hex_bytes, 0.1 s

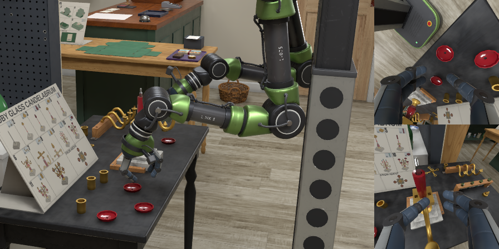R -81 537 1810, -69 59 42, 41 -16 90, 25, tips 0 -22 145, 12 20 147, -12 20 147. L -103 635 1443, 10 92 38, -87 27 -41, 37, tips 0 28 145, 12 -27 147, -12 -27 147. Base. Camera 1491, 1 32 95, 100 -3 0

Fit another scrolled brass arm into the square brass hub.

8508A28E58047F0801CE18008008008008008008008008008027FC7FE800800800B46800800800800800800800800800800800800
